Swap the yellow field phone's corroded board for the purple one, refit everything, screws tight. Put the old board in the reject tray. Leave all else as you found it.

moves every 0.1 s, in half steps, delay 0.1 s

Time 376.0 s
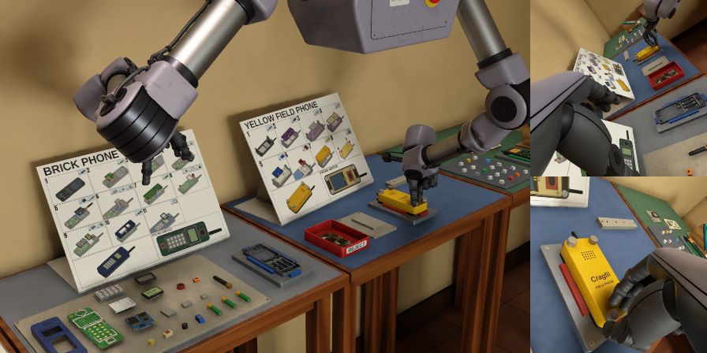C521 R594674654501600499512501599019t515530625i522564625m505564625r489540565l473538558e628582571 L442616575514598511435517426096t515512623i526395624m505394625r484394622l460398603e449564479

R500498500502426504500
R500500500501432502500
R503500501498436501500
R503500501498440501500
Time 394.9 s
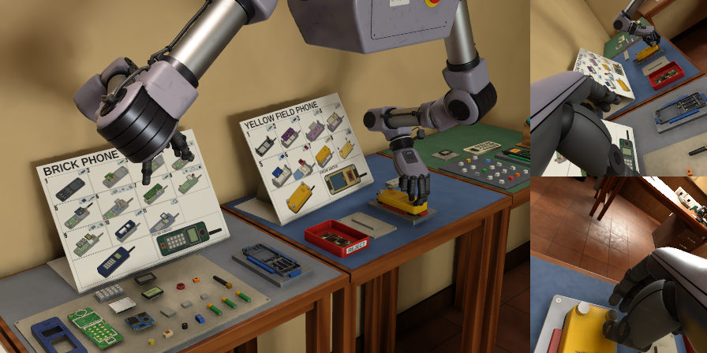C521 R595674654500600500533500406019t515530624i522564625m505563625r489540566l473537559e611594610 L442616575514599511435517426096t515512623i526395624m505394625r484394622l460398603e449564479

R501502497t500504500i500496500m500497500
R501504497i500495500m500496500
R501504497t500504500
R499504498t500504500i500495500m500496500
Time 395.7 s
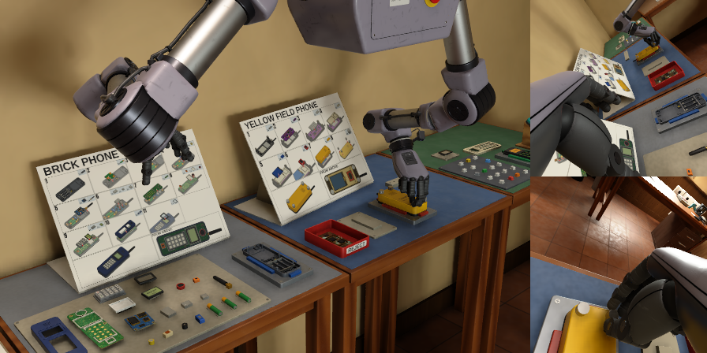C521 R595675654500600500530500405010t515532624i521557626m505556625r489540566l473537559e612594610 L442616575514599511435517426096t515512623i526395624m505394625r484394622l460398603e449564479

R500500500500520500500t500502500i500498500m500499500
R500500500500530500500t500507499i500496499m500498498r500500499
R500500500500558500500t501508498i500495498m500498498r500500497l500500498
R500500500501588502500t501508498m500497498
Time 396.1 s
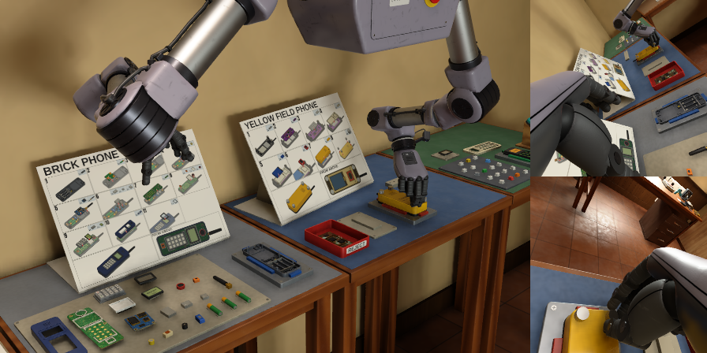C521 R595675654501600500516500401008t515532625i521557626m505554626r489540566l473537559e614593612 L442616575514598511435517426096t515512623i526395624m505394625r484394622l460398603e449564479

R500500500501604502500t502508497i500495498r500500497l500500497
R500498500501608502500t502509497i500494498m500497498r500500497
R499498498501614502500t502511497i499493498m500496498l500500498
R500498500501612502500t502512497r500500497l500500498
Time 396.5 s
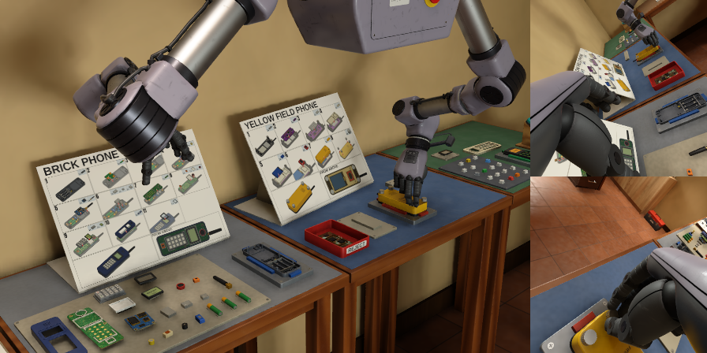C521 R594675654501600501437501422006t514534624i521557625m505553624r489540561l473537556e636580614 L442616575514598511435517426096t515512623i526395624m505394625r484394622l460398603e449564479

R500498500501608502500t502513496i499492497m500495498r500501497l500500498
R500498500501610502500l500501498
R500500500502606504500t503512496r500501498l500501498
R500500500503602501500m500496498r500501498l500501498
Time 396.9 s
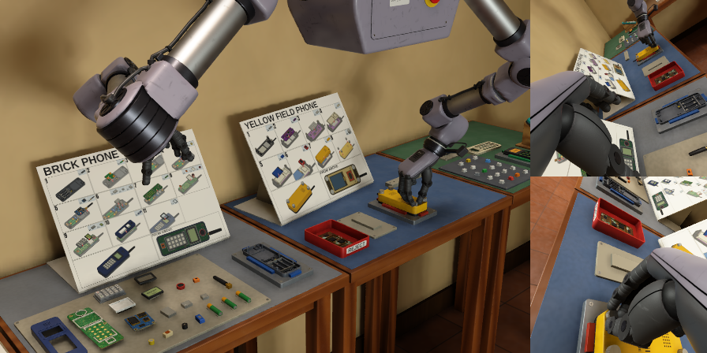C521 R594674654502600499402502483005t514535624i521556625m505553624r488541558l473537554e646572608 L442616575514598511435517426096t515512623i526395624m505394625r484394622l460398603e449564479

R500500500503590501500
R497500499503580501500
R498500501504572500500r500502499l500501499
R498500501504560500500
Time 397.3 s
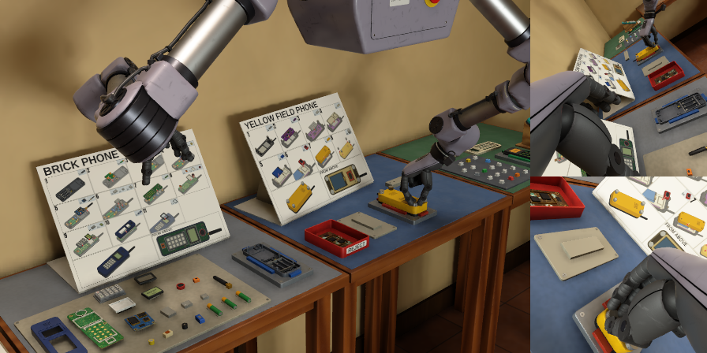C521 R595675654501600499417501555005t515535624i521557625m505553624r488542556l473538552e645574588 L442616575514598511435517426096t515512623i526395624m505394625r484394622l460398603e449564479

R497500499503534501500
R498500501502512499500
hold
hold
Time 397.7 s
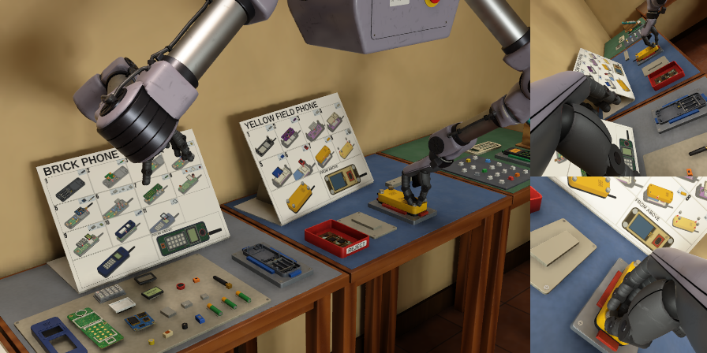C521 R594675654500600500431500572005t515534624i521556625m505553624r488543555l472539551e642575583 L442616575514598511435517426096t515512623i526395624m505394625r484394622l460398603e449564479

R500500500500524500500
R500500500500548500500
R497500499502556499500
R500500500502556499500
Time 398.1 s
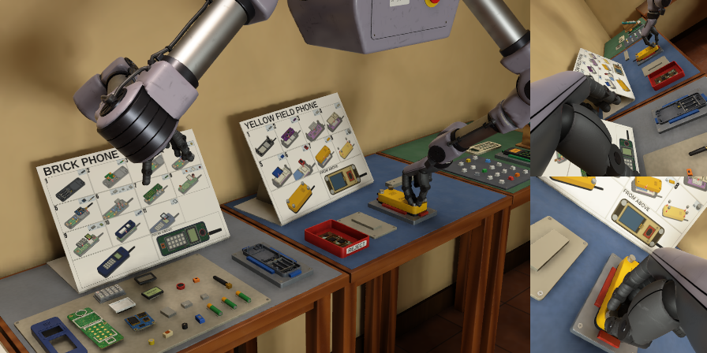C521 R594675654500600499448501586005t515534624i521556625m505553624r488543555l472539551e637578577 L442616574514599511435517426096t515512623i526395624m505394625r484394622l460398603e449564479

R500500500502558499500t503513496m500497499l500501499
R498500501502558499500
R498500501501556502500
R501500502501556502500
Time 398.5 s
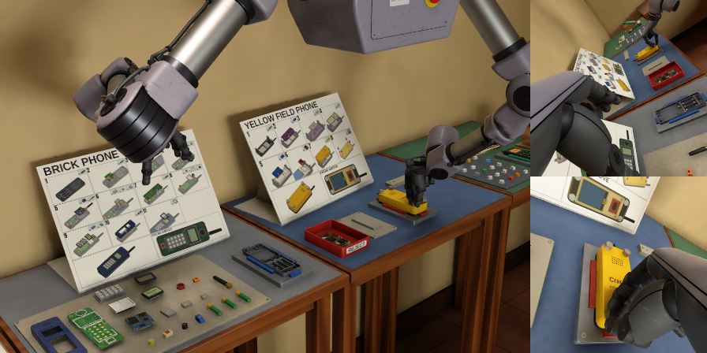C521 R594675654501600500489500599005t515535624i521556625m505553625r488543555l472540550e630581572 L442616575514599511435517426096t515512623i526395624m505394625r484394622l460398603e449564479

R501500502500556500500
R498500501500556500500
R498500501500558500500
R500500500500554500500
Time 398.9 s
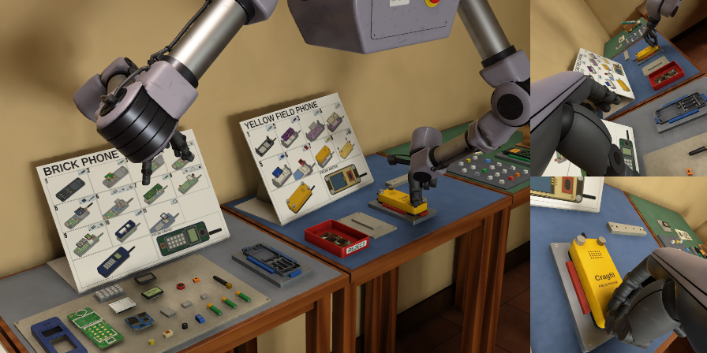C521 R595675654500600500526500597005t515534624i521556625m505553625r488543555l472540550e623584570 L442616575514599511435517426096t515512623i526395624m505394625r484394622l460398603e449564479

R501500502499542498500
R501500502499526498500
R500500500501490502500
R500500500501482502500
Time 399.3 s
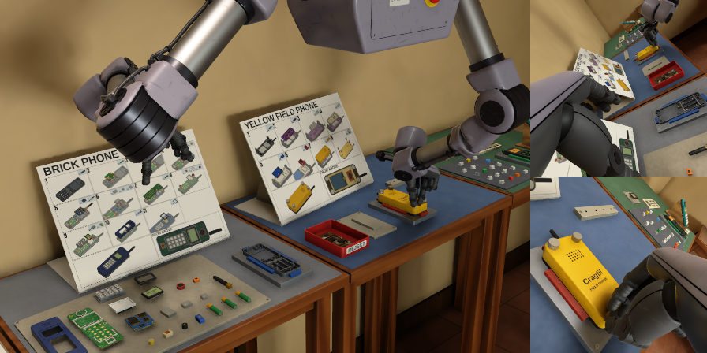C521 R594675654500600500554500584005t514534624i521556625m505553625r488543555l472540550e618587570 L442616575513599511435517426096t515512623i526395624m505394625r484394622l460398603e449564479

hold
hold
hold
R500500500
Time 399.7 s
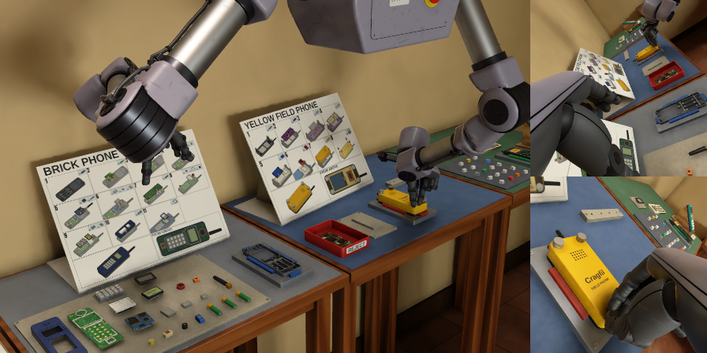C521 R595675654500600500548500588005t515535624i521556625m505553625r488543555l472540550e618587570 L442616575514599511435517426096t515512623i526395624m505394625r484394622l460398603e449564479

Rt502508497i500495498m500499499
Rt500501500i500499500m500499500
Rt500499500i500501500m500501500
hold
Rt500499500i500501500m500501500
Ri500501500m500502500
Rt500496500i500505500m500505500
Rt501494500i501509500m500512500r500498504l500499504
Rr500497506l501497505
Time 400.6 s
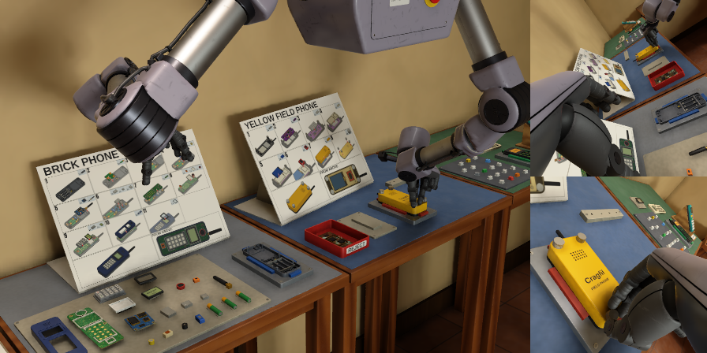C521 R595675654499600500548500588013t514531624i522560625m505557625r488543556l472540550e618587570 L442616575514599511435517426096t515512623i526395624m505394625r484394622l460398603e449564479

Rt500498500i500504500r500498507l501498506
Rt500501500m500507501r500499506l500499505
Ri500499500m500505501r500499504l500500504
R500498500500482500500m500506502r500499503
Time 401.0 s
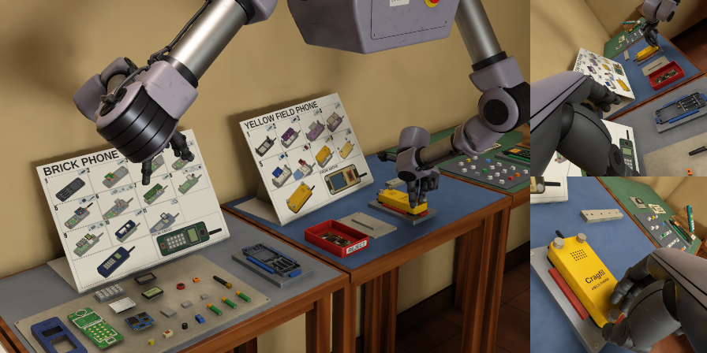C521 R594675654500600501548500588023t515528624i522566625m505564624r489540564l473538557e618587570 L442616575514599511435517426096t515512623i526395624m505394625r484394622l460398603e449564479

R501492502500436500500
R504488500499402498500r500500501
R504486498500402500500m500498500
R499486498499408503500m500497500
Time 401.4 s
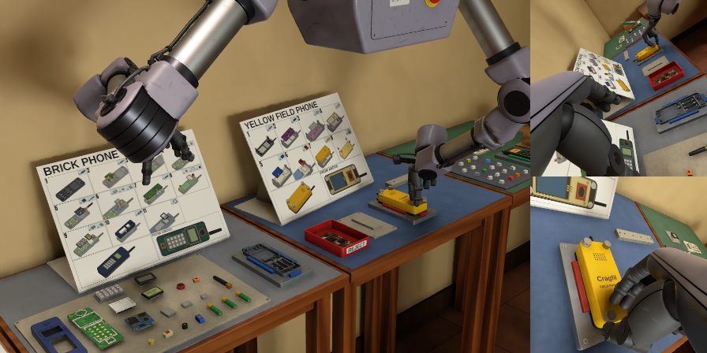C521 R595673654501600500492500600024t515528624i522566625m505569626r489540566l473538559e632580572 L443616575514598511435517426096t515512623i526395624m505394625r484394622l460398603e449564479

R500488500500416500500
R504492505500430500500m500498500
R504496505498436501500
R506496504500436500500
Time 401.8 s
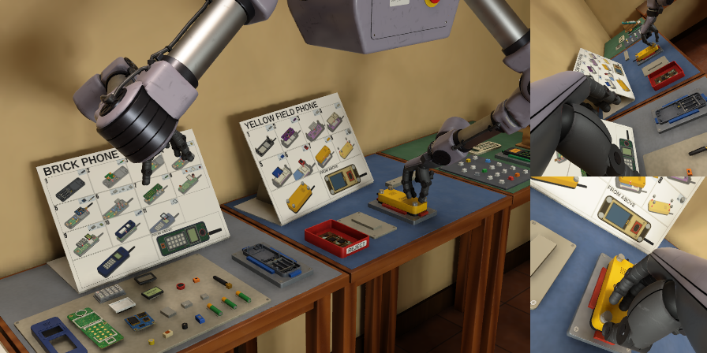C521 R595671654500600500440501580022t515528624i522566625m505566626r489540566l473538559e642574580 L442616575514598511435517426096t515512623i526395624m505394625r484394622l460398603e449564479

R506498504500434500500
R507500506498434501500
R508498508498432501500
R510498509498430501500
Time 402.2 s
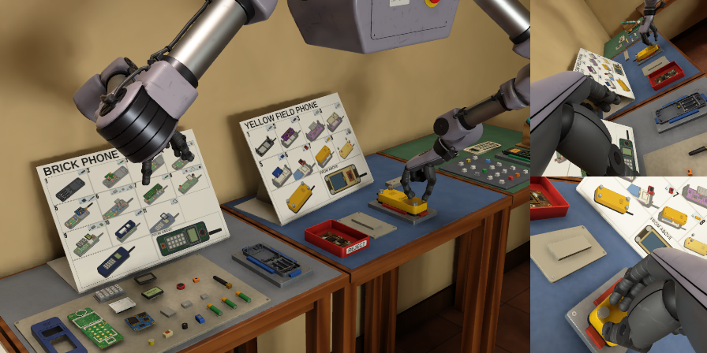C521 R597671656500600501409500542022t515528624i522566625m505565626r489540566l473538559e652567597 L442616575514598511435517426096t515512623i526395624m505394625r484394622l460398603e449564479

R515500509497420499500
R514498513498412501500
R514498513498402501500
R516500513498392501500
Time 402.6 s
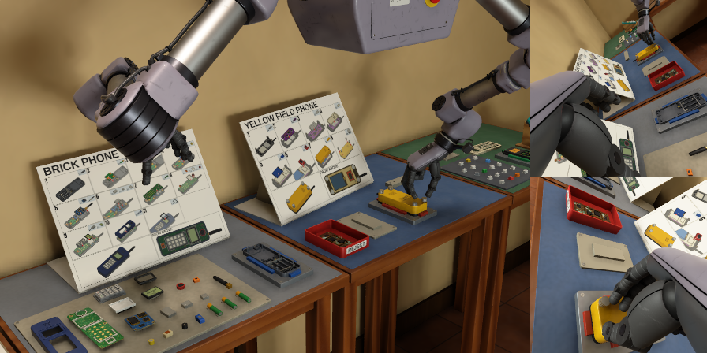C521 R600671658500600501401500487022t515528624i522566625m505565626r489540566l473538559e652565611 L442616575514599511435517426096t515512623i526395624m505394625r484394622l460398603e449564479

R514500512497386499500
R510500509497380499500
R507504506498380496500
R503510503498382496500
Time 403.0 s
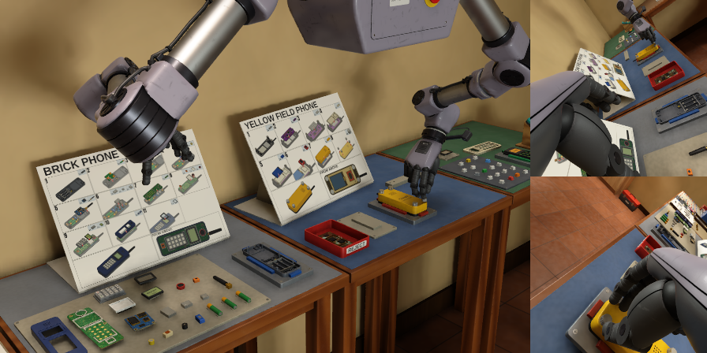C521 R602671660498600501446500416022t515528624i522566625m505565626r489540566l473538559e640575620 L442616575513599511435517426096t515512623i526395624m505394625r484394622l460398603e449564479

R500514500498386496500
R500514500500386496500
R497508499499420494500
R499502498499468494500
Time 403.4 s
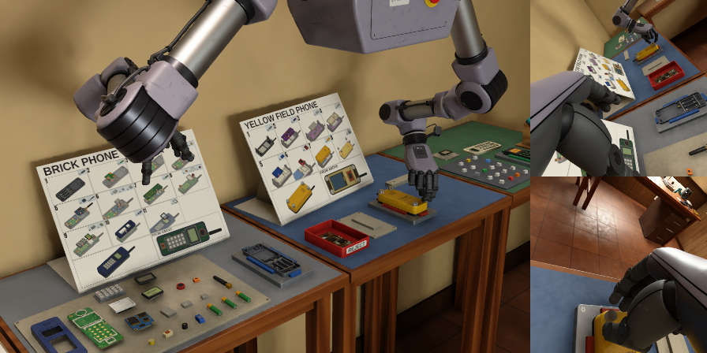C521 R602673660498600500525501403022t515528624i522566625m505565626r489540566l473538559e620589617 L442616575513599511435517426096t515512623i526395624m505394625r484394622l460398603e449564479

R503500501500492496500
hold
hold
R500502500i500499500m500498500
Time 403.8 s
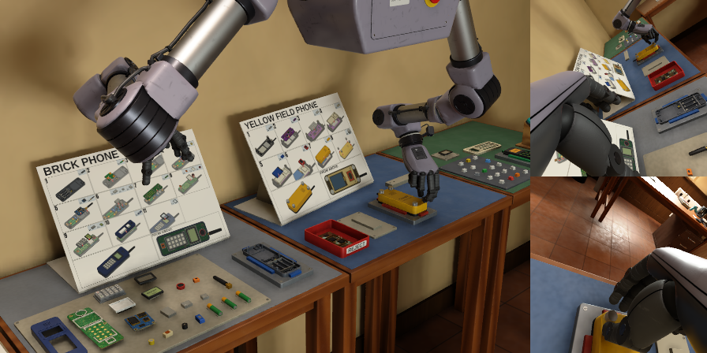C521 R602673660500600500532500405022t515528624i522566625m505565626r489540566l473538559e616591615 L442616575514599511435517426096t515512623i526395624m505394625r484394622l460398603e449564479

R499504498t500504500i500496500m500495500
R499504498i500495500m500494500
R499504498500502500500t500504500i500495500m500494499
R500502500500504500500t500504500i500495500m500494499
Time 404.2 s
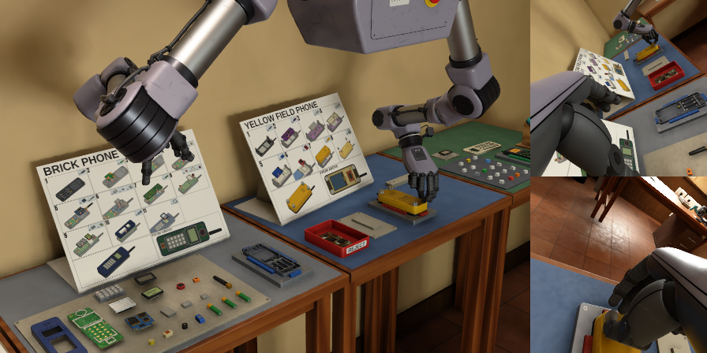C521 R602674660500600500531500405014t515532624i522561625m505559626r489540566l473538559e615592615 L442616575514599511435517426096t515512623i526395624m505394625r484394622l460398603e449564479

R499500498500508500500t500499500i500495500m500494500
R500500500500512500500t500499500i500495500
R500500500500514500500i499494500m500495500
R500500500500522500500t500504499i500498499m500499499
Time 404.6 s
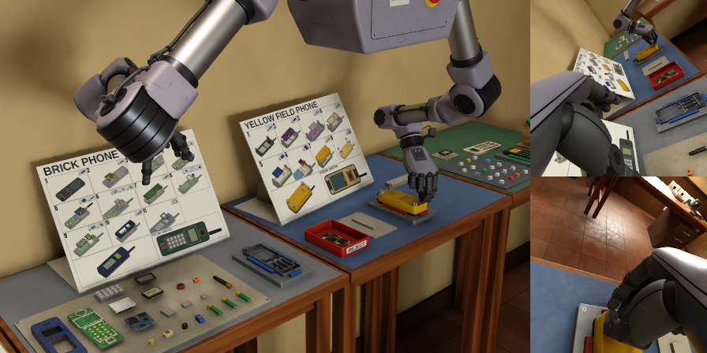C521 R602674660501600500524500403009t515531624i521556626m505554626r489540566l473538559e616591616 L442616575514598511435517426096t515512623i526395624m505394625r484394622l460398603e449564479

R500500500500538500500t501509498i500497498m500498498r500501498l500500499
R500500500501568502500t501512497i500496498m500498498r500500497l500500497
R500500500501596502500i500495498m500497498
R500498500500608500500t502510497i500494498m500497498r500500497
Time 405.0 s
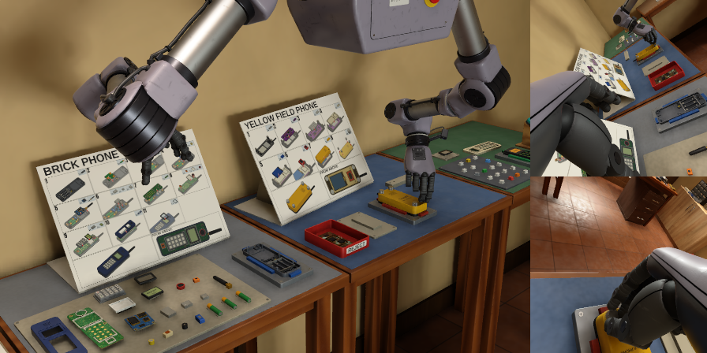C521 R602674660500600501486501401006t514534624i521557625m505553624r489540564l473538557e622588619 L442616575514598511435517426096t515512623i526395624m505394625r484394622l460398603e449564479

R500498500500612500500r500500497l500500498
R500498500501610502500l500500498
R500498500502610504500m500497499r500500497l500500498
R500498500502612504500l500501498
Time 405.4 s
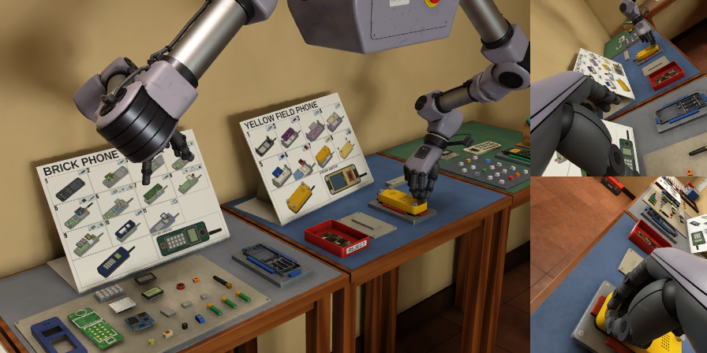C521 R602674660501600500412501452006t515534624i521557625m505553624r489540560l473538554e643573618 L442616575514598511435517426096t515512623i526395624m505394625r484394622l460398603e449564479

R500498500501610502500
R499500498501600502500r500501498l500501498
R499500498503590501500
R500500500503582501500
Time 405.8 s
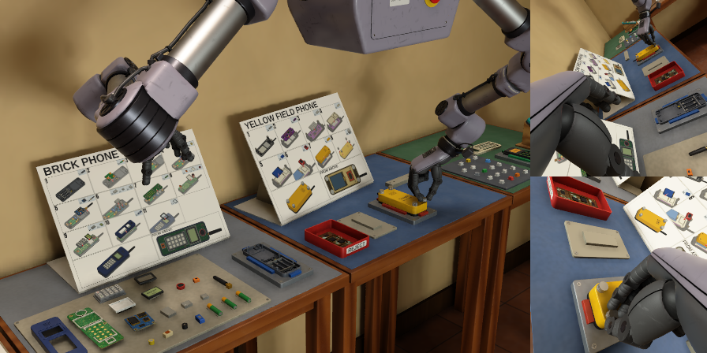C521 R602674660501600499402501518006t515534624i521557625m505553624r488541558l473539553e651567611 L442616575514598511435517426096t515512623i526395624m505394625r484394622l460398603e449564479

R500500500503568501500r500501499l500501499
R499500498502560499500
R498498501502558499500
R497498499502556499500i499493497r500501499l500501499
